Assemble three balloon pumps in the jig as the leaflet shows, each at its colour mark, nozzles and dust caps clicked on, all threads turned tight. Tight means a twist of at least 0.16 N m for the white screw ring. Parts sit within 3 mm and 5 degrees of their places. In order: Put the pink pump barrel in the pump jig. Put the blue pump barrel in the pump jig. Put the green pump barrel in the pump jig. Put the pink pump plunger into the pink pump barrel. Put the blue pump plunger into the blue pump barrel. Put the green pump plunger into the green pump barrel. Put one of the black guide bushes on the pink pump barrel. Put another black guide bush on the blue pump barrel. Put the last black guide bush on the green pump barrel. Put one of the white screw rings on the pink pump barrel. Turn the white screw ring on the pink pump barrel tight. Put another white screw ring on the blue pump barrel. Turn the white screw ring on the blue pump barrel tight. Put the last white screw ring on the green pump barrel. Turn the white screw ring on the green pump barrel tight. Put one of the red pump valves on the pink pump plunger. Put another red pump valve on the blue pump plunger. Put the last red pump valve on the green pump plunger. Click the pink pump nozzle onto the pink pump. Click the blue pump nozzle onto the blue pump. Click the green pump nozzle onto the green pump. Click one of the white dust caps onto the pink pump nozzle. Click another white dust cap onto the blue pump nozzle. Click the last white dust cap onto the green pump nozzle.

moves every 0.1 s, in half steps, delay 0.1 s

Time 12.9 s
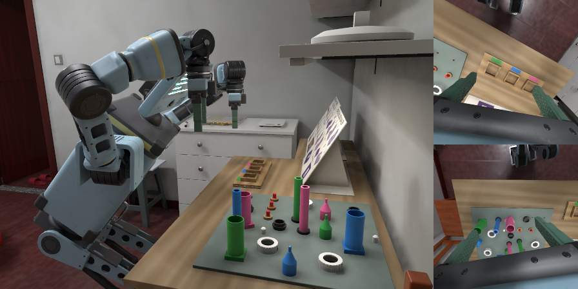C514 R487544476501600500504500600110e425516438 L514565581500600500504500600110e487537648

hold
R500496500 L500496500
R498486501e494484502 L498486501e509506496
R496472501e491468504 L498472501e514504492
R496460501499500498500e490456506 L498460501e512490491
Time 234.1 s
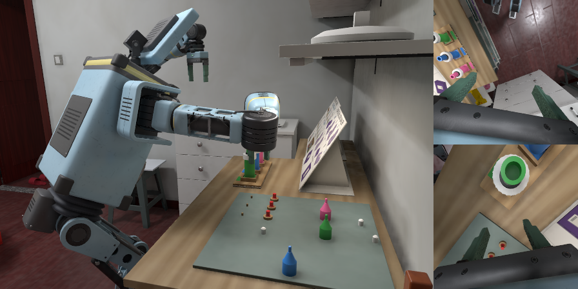C514 R535592546500600501578499563066e526547469 L474523641499600500438500579110e411503669

R532524404500472500460
R529528414500474500500
R524534429498478501500
R516542453498486501500
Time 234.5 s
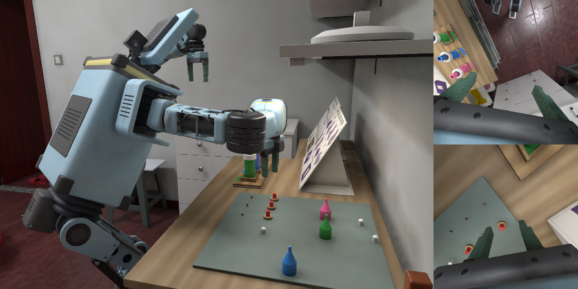C514 R543598525500600501564499577044e515544452 L474523641499600500438500579110e411503669

R508546477500494500500
R502530493
hold
hold
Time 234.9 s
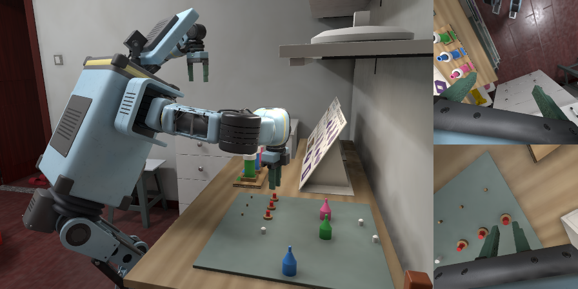C514 R545606519500600501558499581026e512543449 L474523641499600500438500578110e411503669

hold
R500518500
R500536500
R500540500
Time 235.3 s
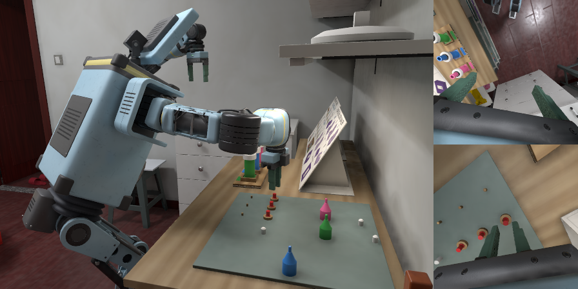C514 R545608519500600501558499581026e512543449 L474523641499600500438500578110e411503669

R502530499
R501516502
R500506500
hold
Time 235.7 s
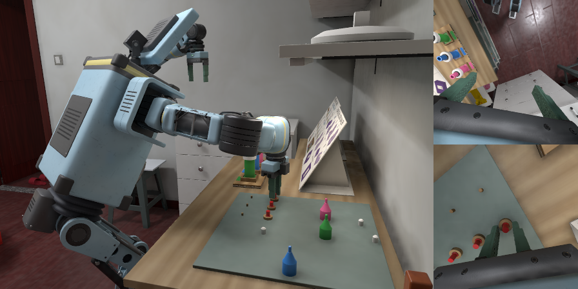C514 R545614519500600501558499581026e513545450 L474523641499600500438500578110e411503669

R500500500499500498474
hold
R500500500
hold
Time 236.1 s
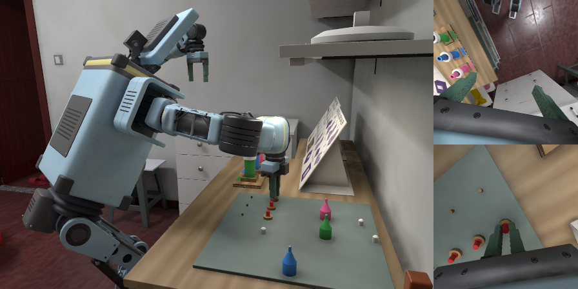C514 R545614519501600501558499581013e513545450 L474523641499600500438500579110e411503669

hold
hold
R500472500
R500444506500498500500
R501426525500494500500
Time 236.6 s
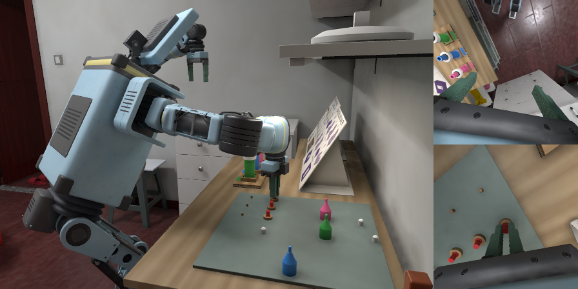C514 R545612519501600501558499581012e513545449 L474523641499600500438500578110e411503669

R500424549501492502500e527498530
R500438573498490501500e545500556
R500456590498486501500e553506572
R501468598500484500500e551516583
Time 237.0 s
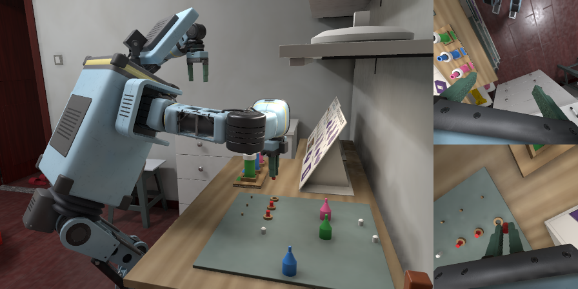C514 R545597529500600501554499584012e518544456 L474523641499600500438500578110e411503669

R502470600500484500500e548514591
R500474601500486500500e543508595
R500474601500486500500e537504595
R500472601502484499500e530496594
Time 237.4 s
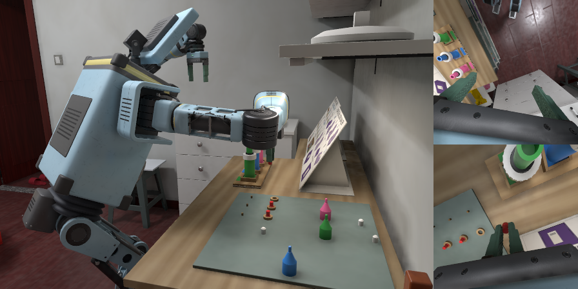C514 R544590550500600500543500590012e528546475 L474524641499600500438499579110e411503669

R499472599502484499500
R499472599499484498500
R500474601499486498500
R498476600502486499500
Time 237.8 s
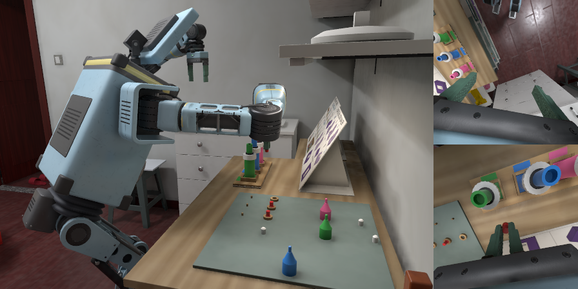C514 R544584572500600500533500595012e533545497 L474523641499600500438499579110e411503669

R498474600502484499500
R498474600502484499500
R496474600500484500500e484470598
R496476600500486500500
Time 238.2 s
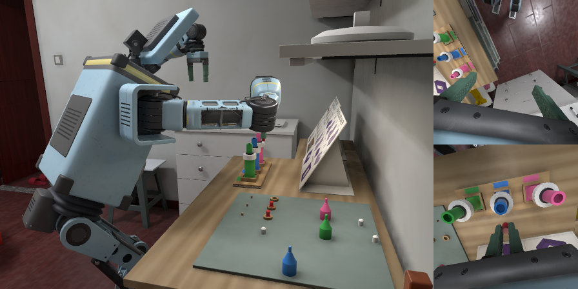C514 R543578594500600501521499598012e533542519 L474523641499600500438499578110e411503669

R496478596501486497500
R495486577501488497500
R497494555502492499500
R500500528502496499500
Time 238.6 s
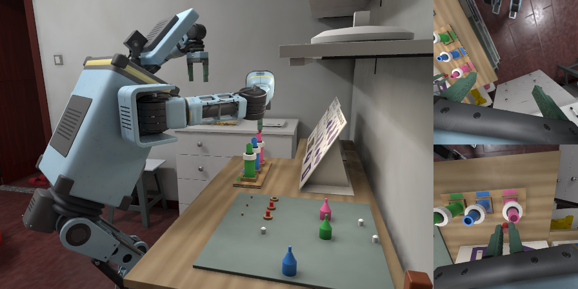C514 R541574614500600500511500599012e526537540 L474523641499600500438500578110e411503669

hold
hold
hold
hold
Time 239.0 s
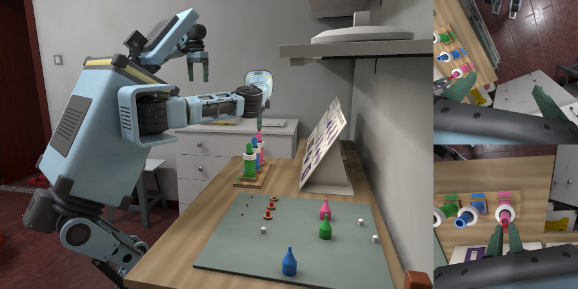C514 R541574617500600501509499600012e525536543 L474523641499600500438500579110e411503669

R498504501
R497508499
R497510499
R497510499
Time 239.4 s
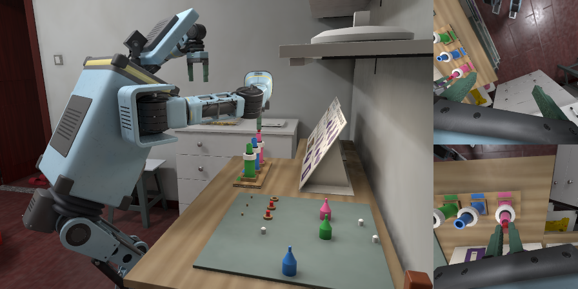C514 R541575617500600501510499600012e525537543 L474523641499600500438500579110e411503669

R498510501
R500510500
R500508500
R500508500
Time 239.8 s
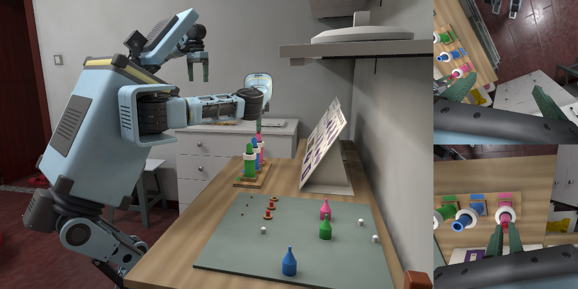C514 R541577617500600501509499600012e525538543 L474523641499600500438500578110e411503669

R500510500
R500510500
R500510500
R500508500
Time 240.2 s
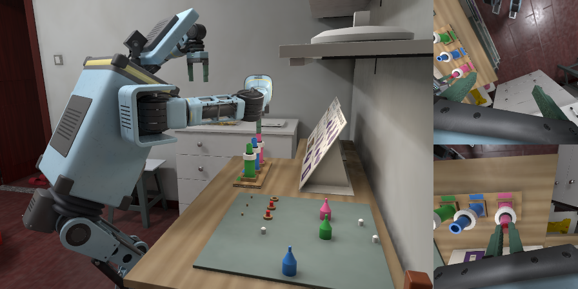C514 R541579617500600501509499600012e525539542 L474523641499600500438500578110e411503669

R500506500
hold
hold
R500500500
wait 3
R500502500500500500514
hold
hold
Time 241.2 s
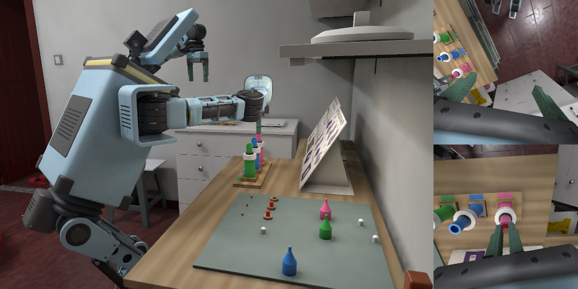C514 R541579617500600501509499600013e525539542 L474523641499600500438500578110e411503669

hold
hold
hold
R501482491
R500468477
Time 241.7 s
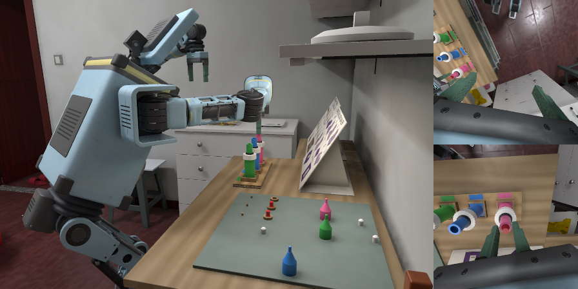C514 R541579617500600501509499600026e525540542 L474523641499600500438500578110e411503669

R501474446
R501492418
R502506399e533494395
R500514393e526496389
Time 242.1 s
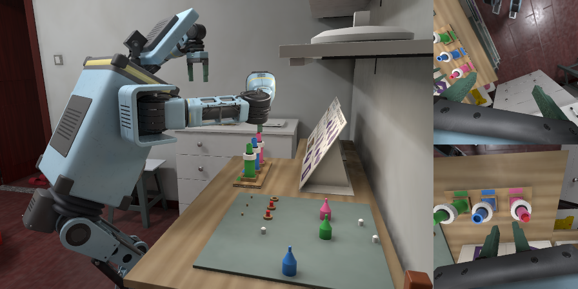C514 R541575604501600501509499600026e529539532 L474523641499600500438500579110e411503669

R499518391e517506388
R499520391
R499522391
R498522394
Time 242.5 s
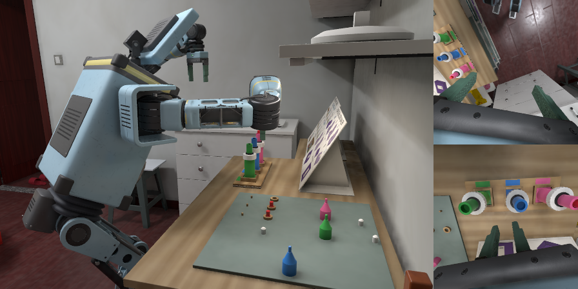C514 R542579580501600501509499600026e534540507 L474523641499600500438500578110e411503669

R496522394
R496522394
R496522394
R496522394
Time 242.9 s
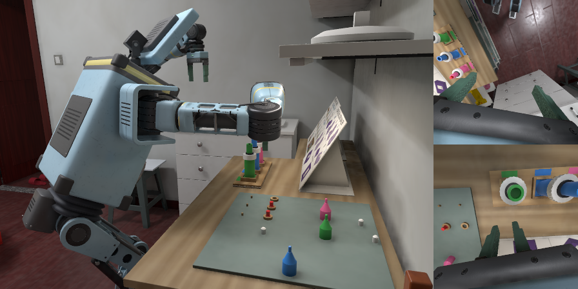C514 R541584558501600501509498600026e531543484 L474523641499600500438500579110e411503669

R496524394
R496524394
R496522394
R496522394
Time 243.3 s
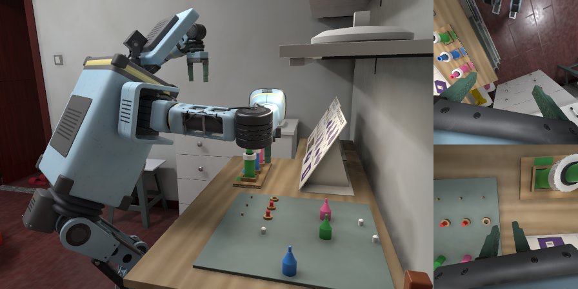C514 R541589534501600501509499600026e522543462 L474523641499600500438500578110e411503669

R494524395
R495528397
R496540405
R496552418
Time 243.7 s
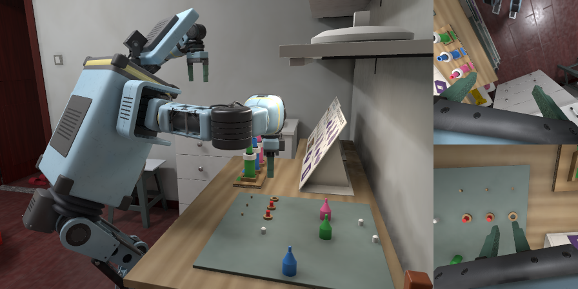C514 R540595512501600501509499600026e508539444 L474523641499600500438500578110e411503669

R497556448
R499552475
R500532494
hold
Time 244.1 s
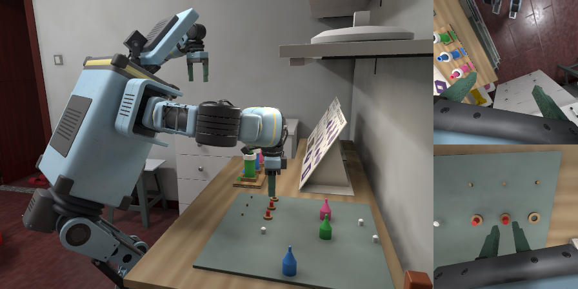C514 R540606502500600501509499600026e500536437 L474523641499600500438500578110e411503669

R500500500
hold
R500502500
R500518500
R500534500
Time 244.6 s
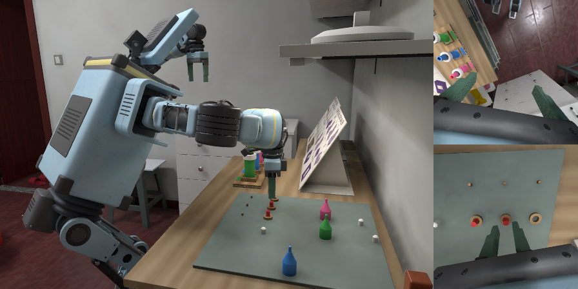C514 R540607502501600501510499600026e500536437 L474523641499600500438500578110e411503669

R500538500
R500530500
R500516500
hold
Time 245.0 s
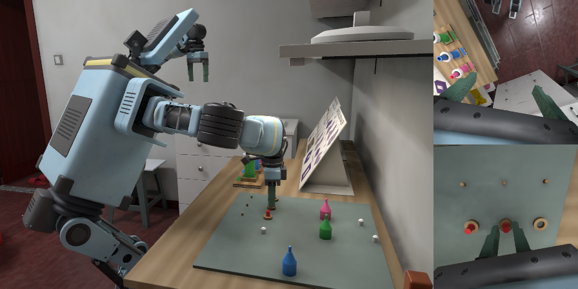C514 R540614502501600501510499600026e501537438 L474523641499600500438500578110e411503669

hold
R500500500498498501474
hold
R500500500500500500500
hold
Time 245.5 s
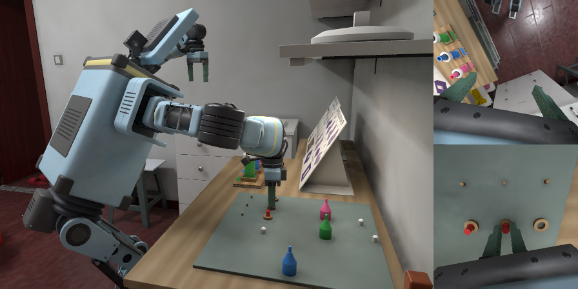C514 R540614502500600500509500600013e502537439 L474523641499600500438500578110e411503669

hold
hold
R501472502
R500440506
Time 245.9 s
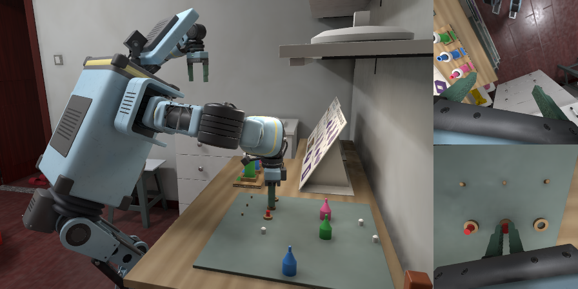C514 R540614502500600500509500600012e501537439 L474523641499600500438500578110e411503669

R500422528
R499424552
R498438578
R498456595
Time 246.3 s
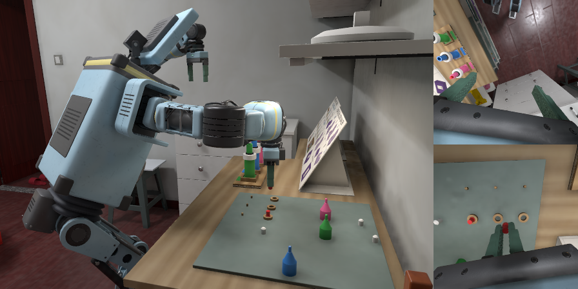C514 R540598510501600501509499600012e503537440 L474523641499600500438500578110e411503669

R498466601e572522571
R497470604
R497468604
R495470605
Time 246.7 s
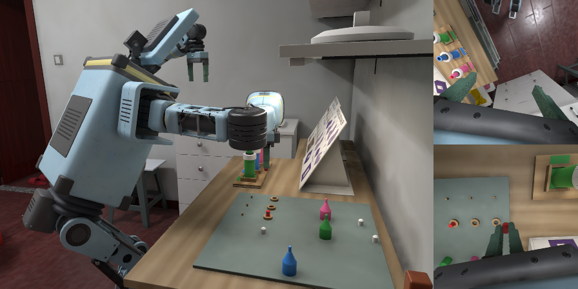C514 R538590532500600500509500600012e517542455 L474523641499600500438500578110e411503669

R497470604
R497470604
R495472605e538494599
R495470605
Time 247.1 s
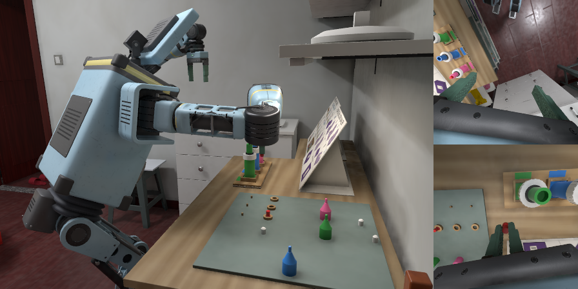C514 R537583555500600500509500600012e529544476 L474523641499600500438499578110e411503669

R496470602
R496472602
R495474603e508482604
R493474599e501464592
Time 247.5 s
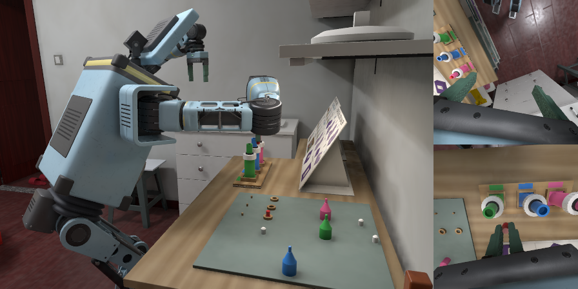C514 R536577577500600500509500600012e534542499 L474523641499600500438500578110e411503669

R495482581e496466574
R498492556
R498500529
R499500509
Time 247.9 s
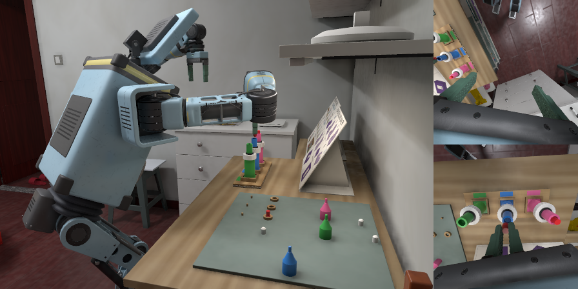C514 R534574593500600500509500600012e533536516 L474523641499600500438500578110e411503669

hold
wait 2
R500504500
R498510501
R496512501
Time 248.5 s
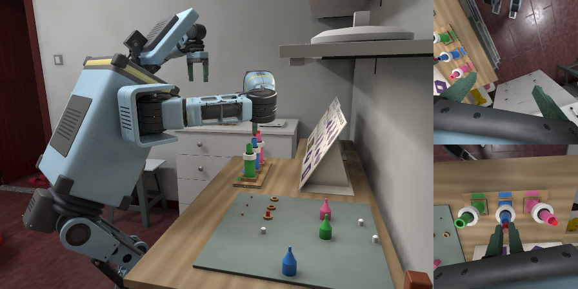C514 R534574593500600500509500600012e533536517 L474523641499600500438500579110e411503669

R497510499
R497510499
R500512500
R500512500
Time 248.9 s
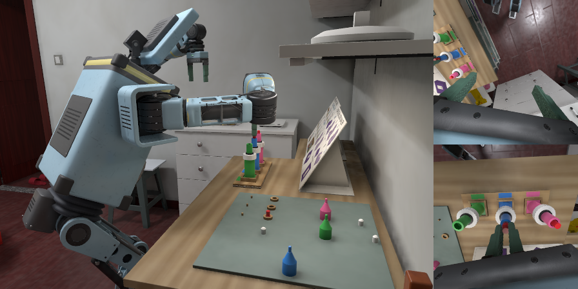C514 R534577593500600500509500600012e533538517 L474523641499600500438500578110e411503669

R500512500
R500510500
R500510500
hold
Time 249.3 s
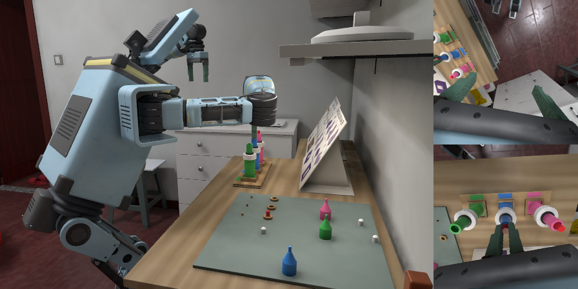C514 R534579593500600500509500600012e533539517 L474523641499600500438500578110e411503669

R500506500
R500500500
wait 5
R500500500500500500514
hold
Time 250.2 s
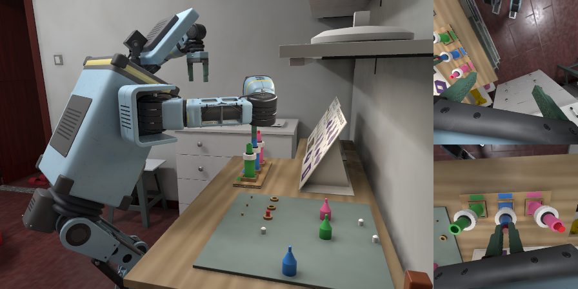C514 R534579593500600500509500600012e533539517 L474523641499600500438500578110e411503669

hold
hold
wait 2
R502484493
R501470480500498500500
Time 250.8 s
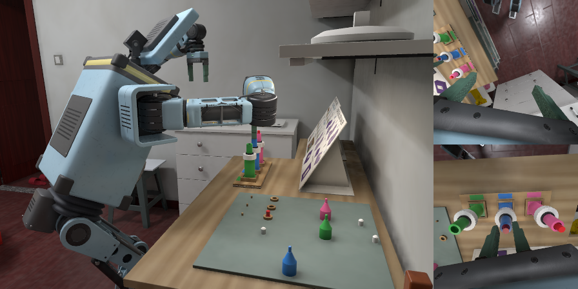C514 R534579593500600500509500600026e533539517 L474523641499600500438500578110e411503669

R503474452500496500500
R503492424500494500500
R503506407500494500500
R502514400500494500500
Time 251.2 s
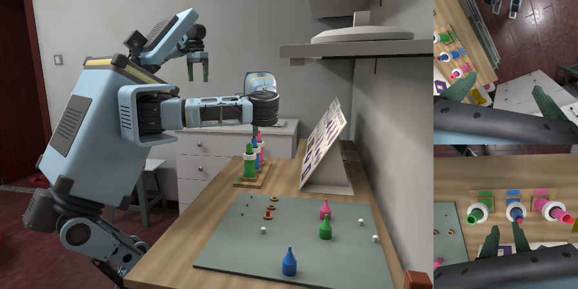C514 R534575583500600501506499600026e534538508 L474523641499600500438500578110e411503669

R502518399500492500500
R502520399499492503500e480502398
R500520399499494503500
R500522399498494501500
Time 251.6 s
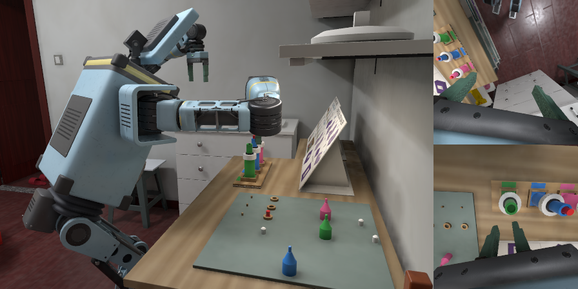C514 R535578562501600501501499600026e532540485 L474523641499600500438500579110e411503669

R500522399500492500500
R500520399500492500500
R498522400500494500500
R498524400498494501500
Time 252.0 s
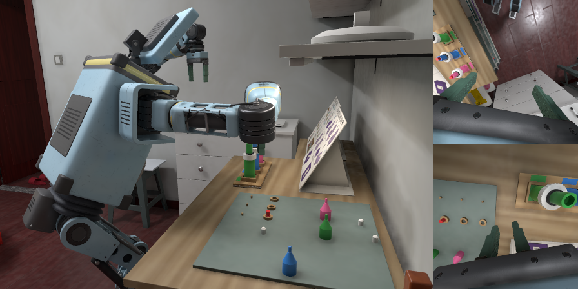C514 R536583540501600501495499600026e523540464 L474523641499600500438500579110e411503669

R498522400498492501500
R496522401500492500500
R496524401500494500500
R496524401498494501500e424488437
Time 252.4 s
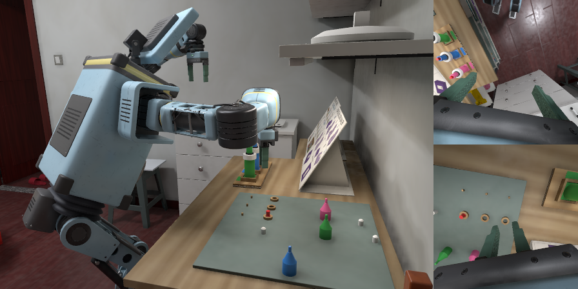C514 R536588518501600501490499599026e509538445 L474523641499600500438500579110e411503669

R498524400498494501500
R498528405500494500500
R496542412500494500500
R497554426500494500500
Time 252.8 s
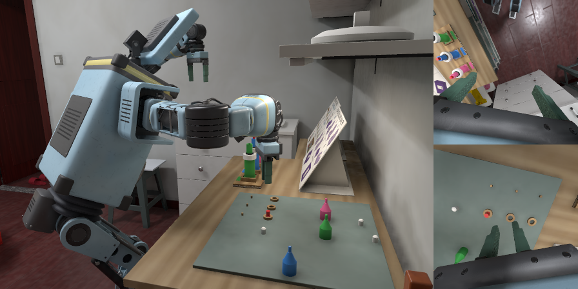C514 R535594496501600501485499599026e492535432 L474523641499600500438500578110e411503669

R499556453
R500548478
R500528494
hold
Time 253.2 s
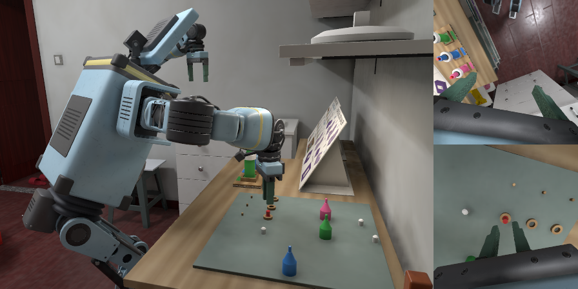C514 R535605485500600501483499598026e485532429 L474523641499600500438500578110e411503669

hold
hold
hold
hold
R500520500e505510502
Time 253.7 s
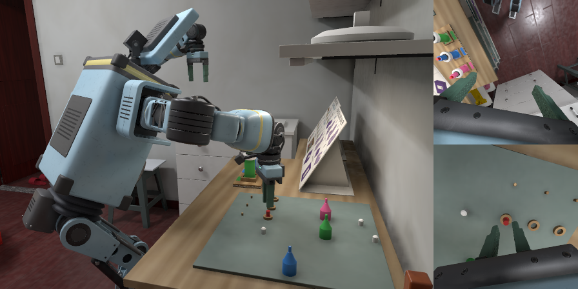C514 R535606485501600501483499598026e485532429 L474523641499600500438500578110e411503669

R500538500
R500538500
R500530500
R500516500
